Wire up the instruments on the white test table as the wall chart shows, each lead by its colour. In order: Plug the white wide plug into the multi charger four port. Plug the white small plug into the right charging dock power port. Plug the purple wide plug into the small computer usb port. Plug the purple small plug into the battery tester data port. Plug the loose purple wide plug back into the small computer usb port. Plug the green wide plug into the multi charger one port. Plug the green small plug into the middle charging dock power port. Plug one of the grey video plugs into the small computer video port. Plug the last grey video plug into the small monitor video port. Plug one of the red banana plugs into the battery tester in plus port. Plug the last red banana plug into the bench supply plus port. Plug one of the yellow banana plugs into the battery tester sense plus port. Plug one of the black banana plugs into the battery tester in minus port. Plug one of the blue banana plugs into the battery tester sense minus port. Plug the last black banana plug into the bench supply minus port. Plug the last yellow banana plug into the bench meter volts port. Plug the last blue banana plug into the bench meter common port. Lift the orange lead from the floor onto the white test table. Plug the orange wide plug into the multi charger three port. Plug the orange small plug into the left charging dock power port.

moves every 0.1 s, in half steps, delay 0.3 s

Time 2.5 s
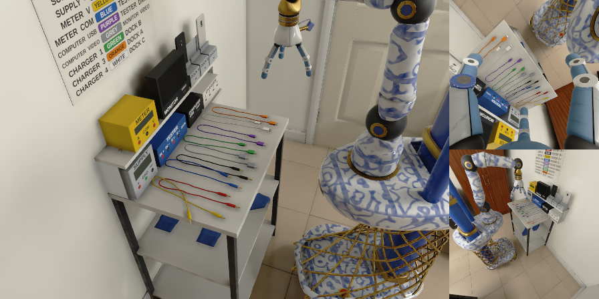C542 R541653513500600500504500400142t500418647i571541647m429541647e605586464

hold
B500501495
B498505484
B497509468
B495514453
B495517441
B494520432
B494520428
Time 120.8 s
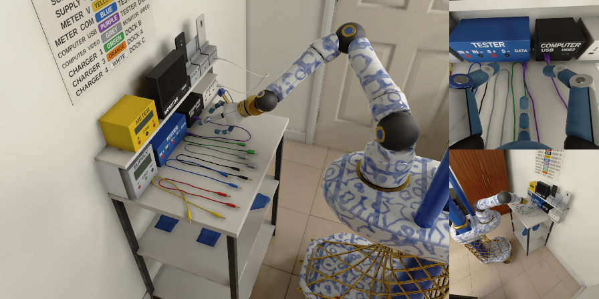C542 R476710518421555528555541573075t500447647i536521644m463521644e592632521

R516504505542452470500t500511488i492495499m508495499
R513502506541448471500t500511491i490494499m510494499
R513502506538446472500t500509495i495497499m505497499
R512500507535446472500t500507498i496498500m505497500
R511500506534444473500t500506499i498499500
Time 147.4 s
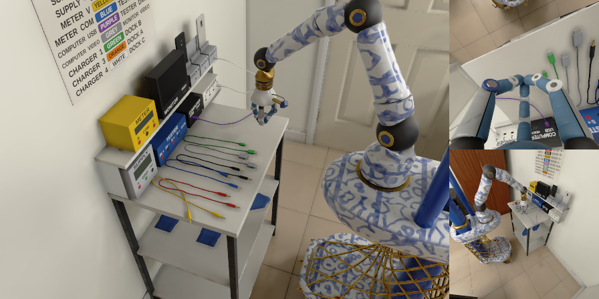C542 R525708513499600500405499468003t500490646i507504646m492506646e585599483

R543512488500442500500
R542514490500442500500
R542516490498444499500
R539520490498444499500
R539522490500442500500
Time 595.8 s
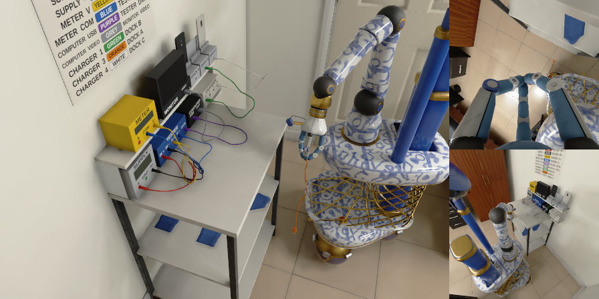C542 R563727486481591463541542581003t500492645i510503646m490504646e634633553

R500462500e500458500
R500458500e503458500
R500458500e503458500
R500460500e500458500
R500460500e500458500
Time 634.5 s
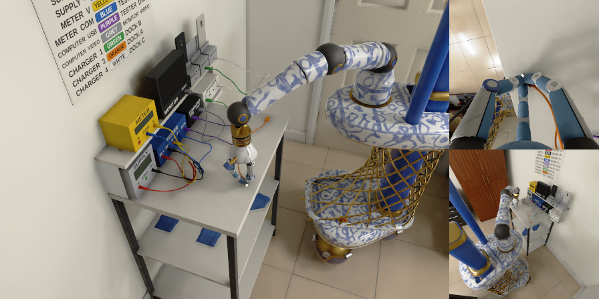C542 R508727458508598484453517587004t500491645i510503646m490504646e573641503

hold
Rm498502500
hold
hold
R500498500
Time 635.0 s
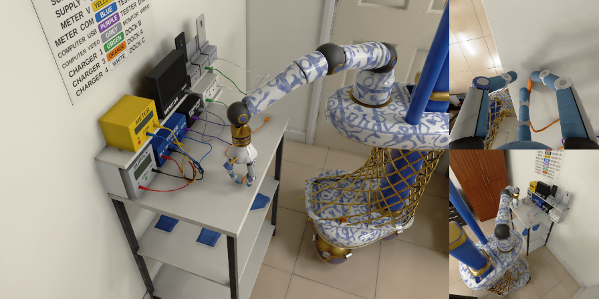C542 R508727458508598484453517587029t500477647i519511647m480511646e573641503

R500496500
R500492503
R500486503
R498478504
R500458514
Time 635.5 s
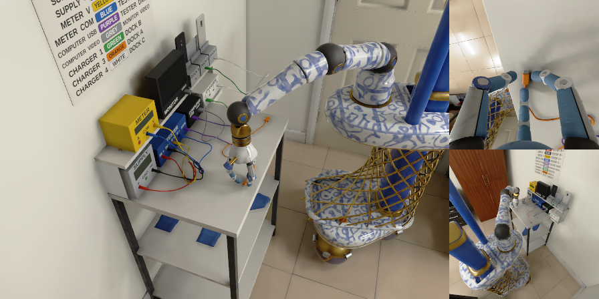C542 R508727458508598484453517587029t500477647i520511647m480512646e573641503

R502426538
R506412557500490500500
R510426569501468502500
R510450574502448503500e516450530
R511462575502438503500
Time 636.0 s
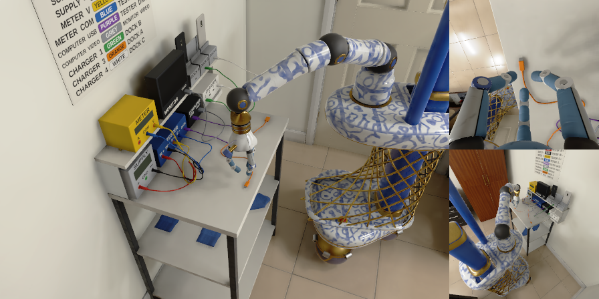C542 R508715464507598484453517586029t500477647i520511647m480512646e574634505

R513470577501434504500
R514476578502434506500
R514482578502434506500
R517486579502434503500
R515490580502432503500
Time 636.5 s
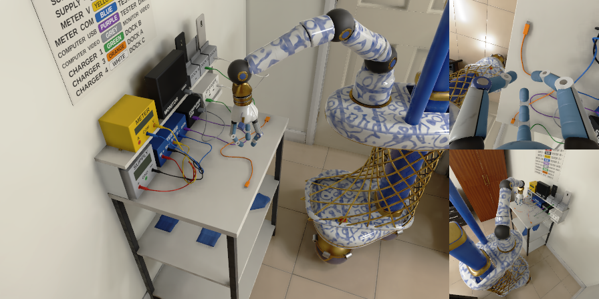C542 R510704481509599488420515558029t500477647i520511647m480512646e578620515

R515492580502434506500
R518496581502434506500
R519498579501434504500
R519502579501434504500
R519504579502434506500
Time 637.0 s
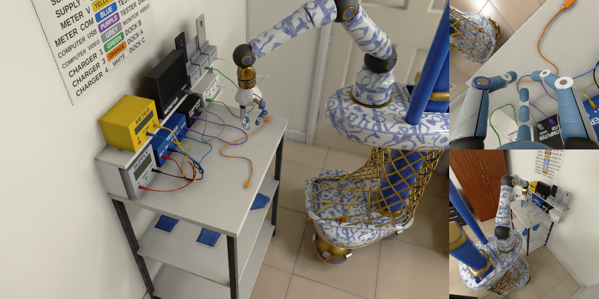C542 R514700504508600494400508497029t500477647i520511647m480512646e582610525

R519506579502434506500
R521508578501434504500
R521510578501434504500
R523512577502434506500
R522514573502440506500
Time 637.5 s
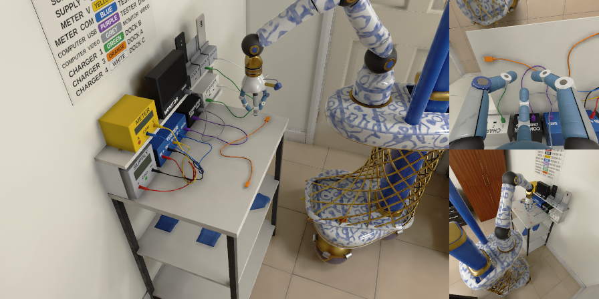C542 R519701525504600498419502441029t500477647i520511647m480512646e587602537

R521516568502452503500
R518516556501468502500
R513512540501484502500e506496508
R509506523
R504502509
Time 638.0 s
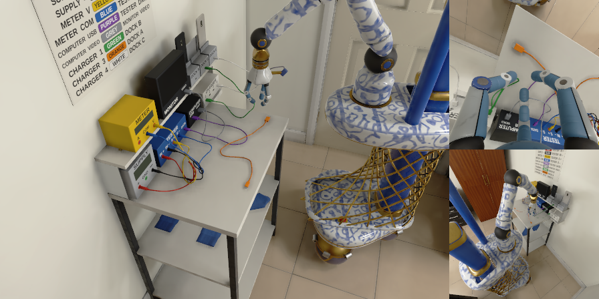C542 R524705544500600499459500409029t500477647i520511647m480512646e591597547

hold
hold
hold
R510514500500502500500
R523530501500504500500
R530546501502506499500
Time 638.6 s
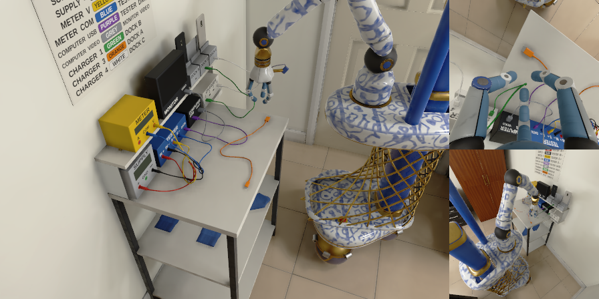C542 R525707549499600500463499407029t500477647i520511647m480512646e592597549

R530554501502506499500
R527560500499506498500
R523562501499506498500
R513554501500504500500
R506542501
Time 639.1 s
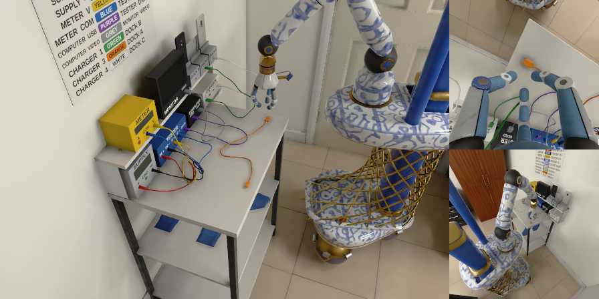C542 R530714549500600500460500408029t500477647i520511647m480512646e591598548

R503528500
R502518499
hold
R500502500
hold
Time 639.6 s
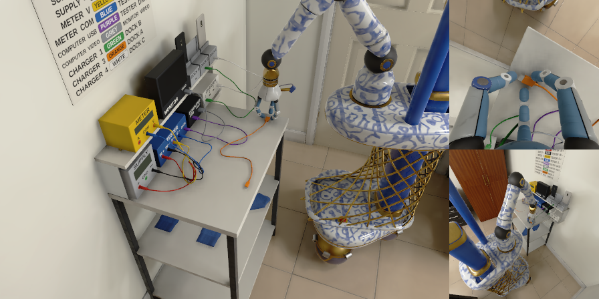C542 R534728549500600500457500410029t500477647i520511647m480512646e584602548

hold
hold
R500502500
hold
hold
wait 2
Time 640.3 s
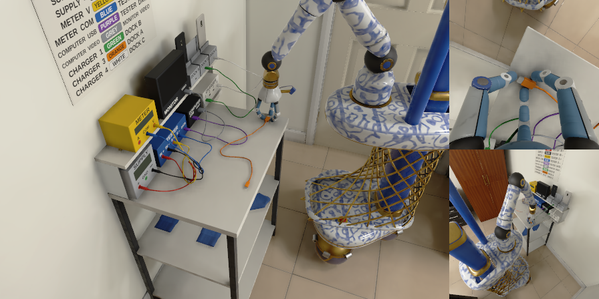C542 R534730549500600500457500410029t500477647i520511647m480512646e584602548

R501502502
hold
R500502500
R500502500501500502500
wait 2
Rt500503500i498499500m502499500
Rt500506500i496498500m504498500
hold
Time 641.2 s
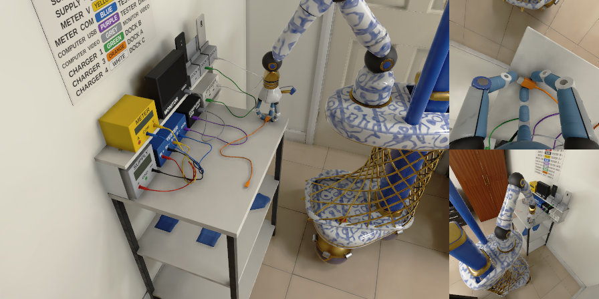C542 R534730549499600500457500410029t500477647i519511647m480512646e584602548

Rt500506500i496498500m504497500
Rt500506500i496497500m504497500
R500500500t500506500i496497500m504497500
Rt500501500i499499500m501500500
R500502500t500503498i495497497m505498497
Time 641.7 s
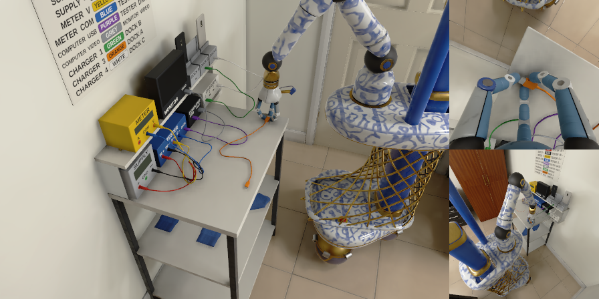C542 R534730549500600500457500410020t500483647i516509647m484510647e584602548

Rt500505497i492496496m508496496
hold
R500500500i493497497m507497497
hold
hold
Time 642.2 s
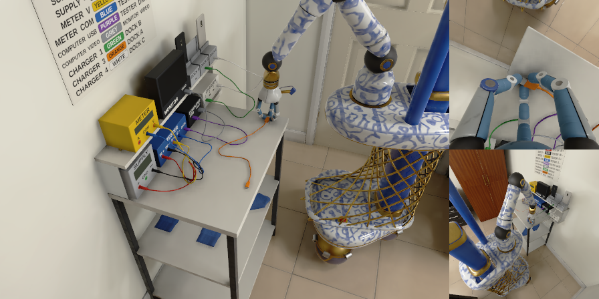C542 R534730549499600500457500410014t500487646i514508646m486508646e584602548

R501492502
R503486508
R512482524500498500500
R522484541499496498500
R529492555499494498500
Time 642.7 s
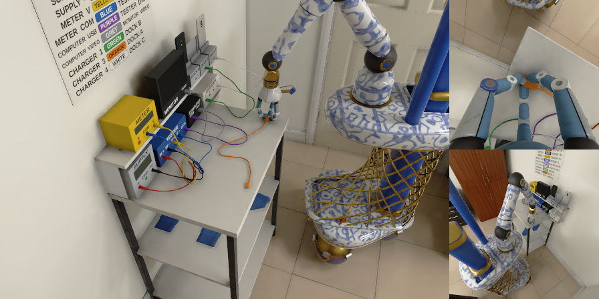C542 R534729549499600500457500410014t500487646i514508646m486508646e584602548

R532504563500494500500
R530512560502494499500
R525516553502494499500
R517514537
R511510522
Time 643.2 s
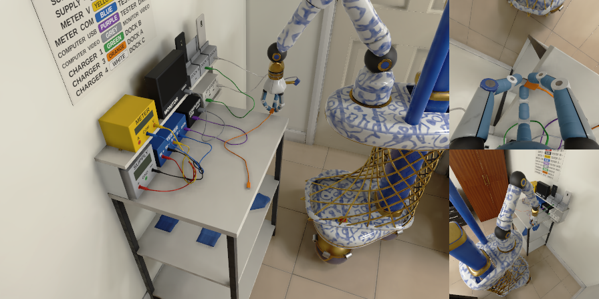C542 R540727562500600500461500408014t500487646i514508646m486508646e588599554

R504504509
R502502503
Rt500504498i492498497
hold
Rt500503499i494498498m505498498
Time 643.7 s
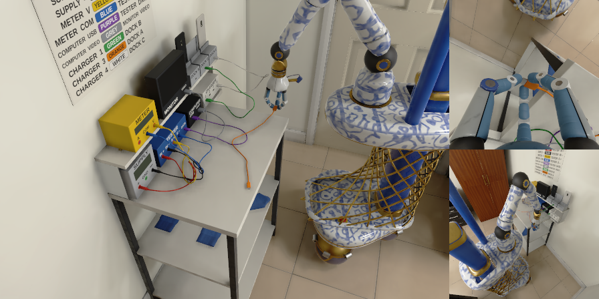C542 R544730569500600500463500407014t500487646i514508646m486508646e588600559

Rt500501499i498499499m502499499
R499498498t500499500i501500500m499500500
R498498497t500498500i501500500m499501500
R498498497t500498500i502501500m499501500
R498496494497500500500t500497500i502501500m498501500
R496492491t500493500i505503500m495503500
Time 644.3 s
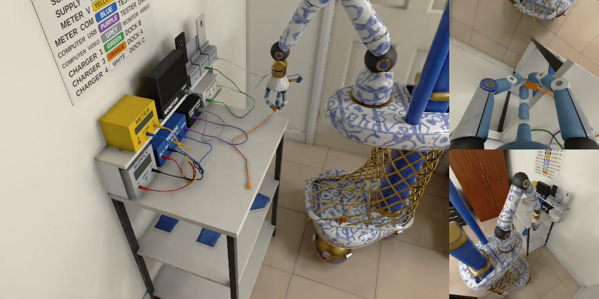C542 R544730569500600500463500407015t500487646i515508647m485508647e588600559

R495490486497500502500t500493500m496503500
R493490483i502502500
R493490483498500501500
R494490485497500500500
R496494491
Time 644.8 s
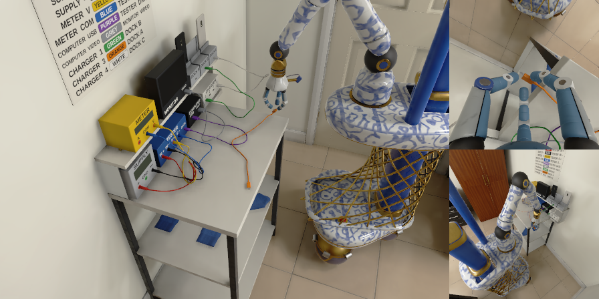C542 R543729567500600499463499407025t500481646i518510647m482510647e589599559

hold
hold
hold
hold
hold
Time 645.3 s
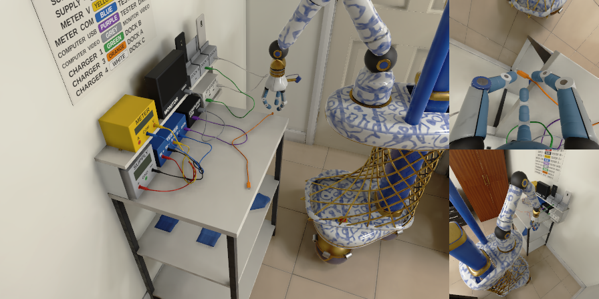C542 R541727563499600497463497407029t500478646i520512647m480512647e589599558

hold
R501500502500498503500
R501506502494496509500
R501514502487494516500
R501520504485492523500
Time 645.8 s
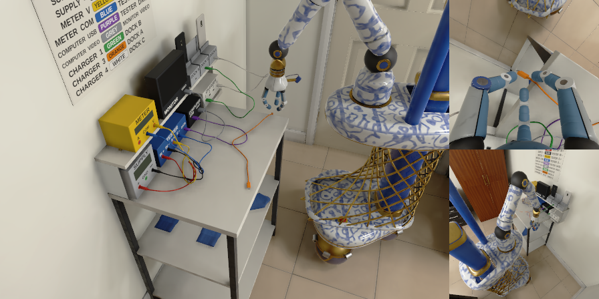C542 R541727563500600497463497407029t500478646i520512647m480512647e589599558

R501524504482490527500
R501528504481490528500
R498526504481492525500
R494524499487496516500
R494522495
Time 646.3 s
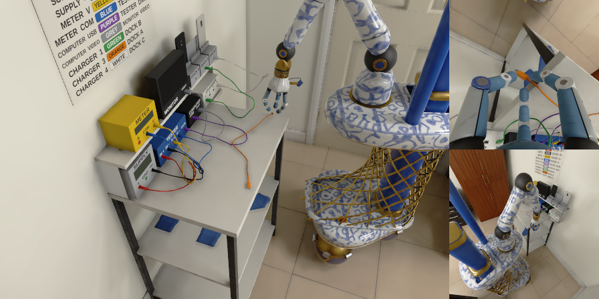C542 R541731564485598486470482406029t500478646i520512647m480512647e591599570

R495518493
R496512498
hold
hold
hold
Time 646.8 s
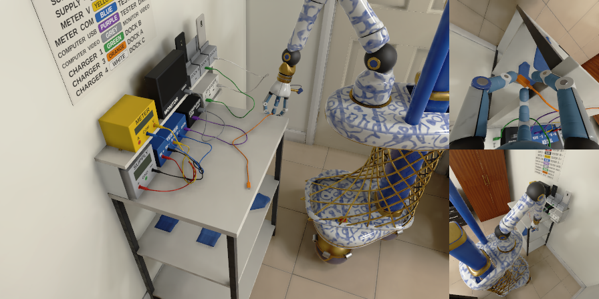C542 R539737563474594477476471407029t500478646i520512647m480512647e591606587

R500502500492500499500t500502500i498498500m502499500
R498506501483502497500t500505500i496497500m504497500
R497508502478504496500i495497500m504497500
R497508502479504495500t500505500i495497500m505497500
R498504501486502498500t500505500i495497500m505498500e502516523
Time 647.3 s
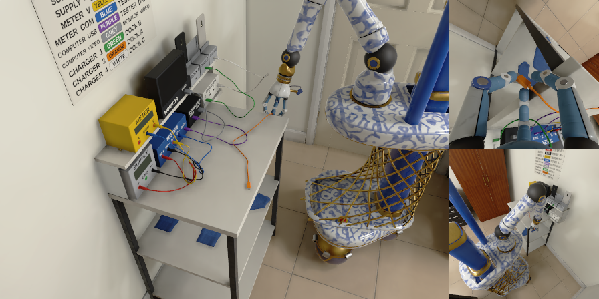C542 R539738563474593475476469408029t500478646i519511647m480511647e591607589

Rt500505500i495497500m505498500
Rt500505500i495497500m505497500
Rt500505500i495497500m505497500
Rt500505500i499499499m501499499
Rt500501499i496498498m503499498
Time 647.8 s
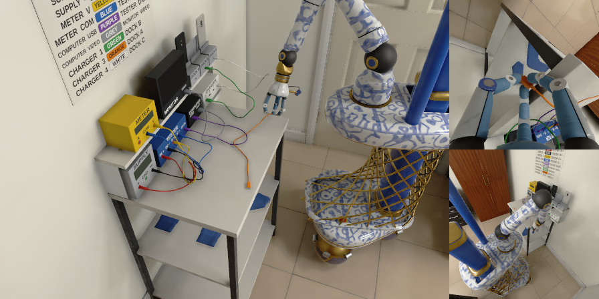C542 R539739563476590463473457414013t500486646i512507647m487508647e592612598

Rt500502498i492496495m508496496
Rt500503497i490495495m510495495
Ri491496496m509496496
Rt500503499i491498496
Rm509498496
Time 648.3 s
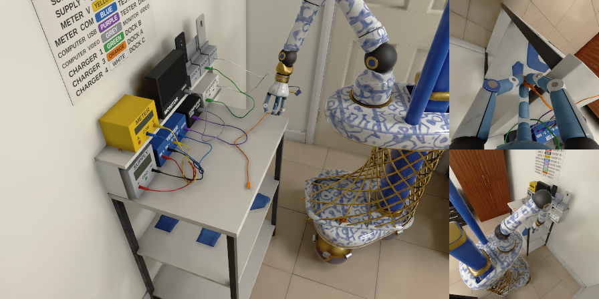C542 R539739563476590463473457414006t500490646i510505647m489506647e592612598

hold
hold
R500490500
R501480502502500499500
R500466500508500497500
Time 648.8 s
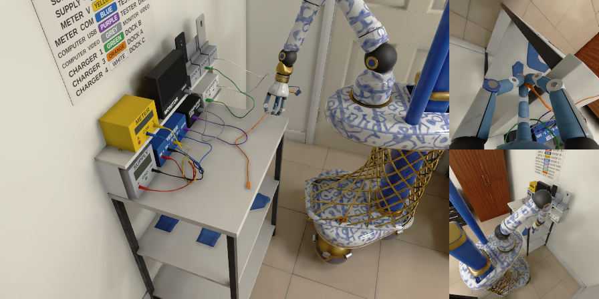C542 R539739563476590463473457414004t500491645i510504647m490505647e592612598

R498458497517502496500m509498496
R494460492523502494500
R495466489524502493500
R492472489525502494500
R492476486524502495500t500501499
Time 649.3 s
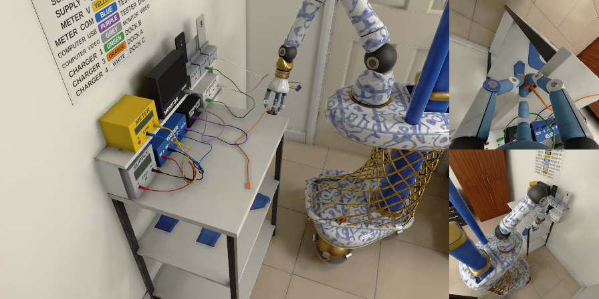C542 R539734563477591467472461412004t500492645i510504647m490505647e594605589

R491478484521502495500
R490482483521502495500i491499496
R490484483523502494500
R491484480523502494500
R488486476523502494500t500501500
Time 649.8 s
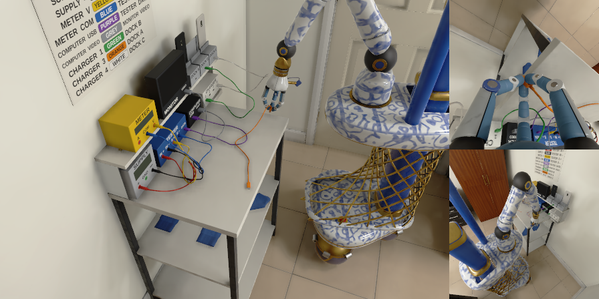C542 R537727561481597487469481407004t500491645i510504647m490505647e593597565

R489488474525502494500
R485490469529502492500i490498496
R482492464533504491500
R479496456539504490500m510499496
R477500450546504489500
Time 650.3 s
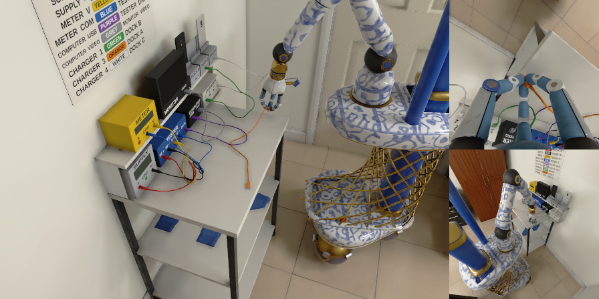C542 R535722555486599509467504406004t500491645i510505647m490505647e593596546

R476506448549504490500
R477516450546504489500
R482526461534502493500i490499495
R488530472521502495500
R495526486
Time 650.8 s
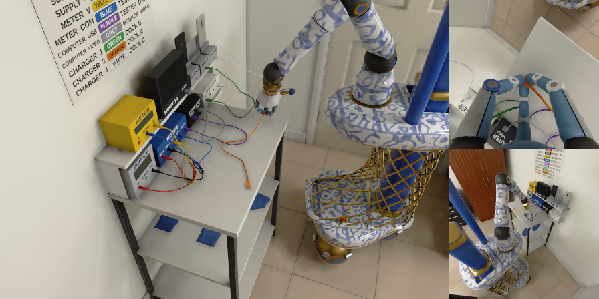C542 R530721545496590543466539415004t500491645i510505647m490505647e589606520

R498518494m510498495
R500510500
hold
Ri490498495
hold
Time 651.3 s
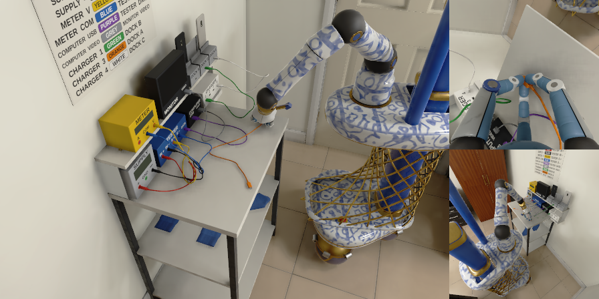C542 R527727539500581558466555424005t500491645i509505647m490505647e584619508

Rt499500500i492499497m508499497
Ri497500499m503500499
R500498500502500499500i501500500m499500500
Rt500498500i501501500m499501500
Rt500497500i501501499m499501499
Rt500497500i502501499m498501499
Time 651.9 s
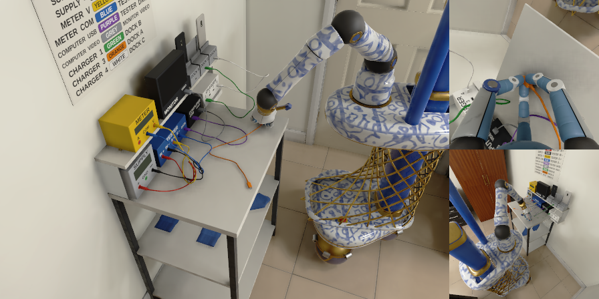C542 R527727539500581558466555424005t500491645i510505647m489506647e584619508

Rt500494500i505503499m495503499
Rt500491501i507505500m493504500
Rt500492501m495504500
hold
hold
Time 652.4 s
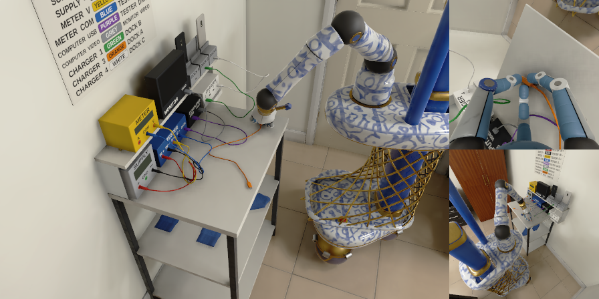C542 R527727539500581559466555424015t500486646i514507646m485508646e584619508

R500498500t500499500
R499496498
R500492497
R501488494
R500480493
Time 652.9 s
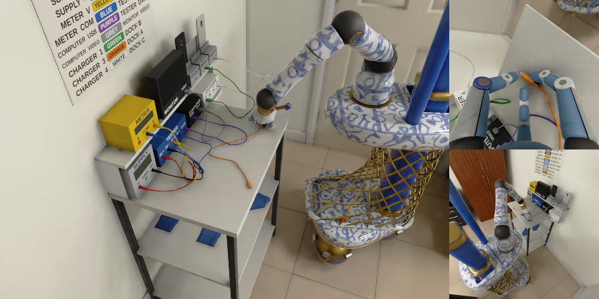C542 R527727539500581559466555424027t500479646i519511647m481511646e584619508

R499472491
R499468488
R499470488
R500482493
hold
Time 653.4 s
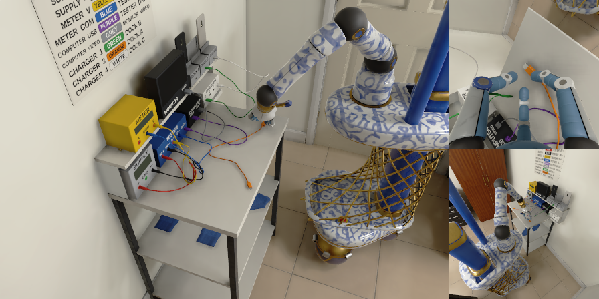C542 R527722537500581559466555424027t500479646i519511647m481511646e586617509

hold
R500506503503506493500t500501500i499499500m501499500
R501514504504512485500t500503499i495497498m503498499
R500524507505516477500t500501500i499499500m501499500
R500526507506518474500
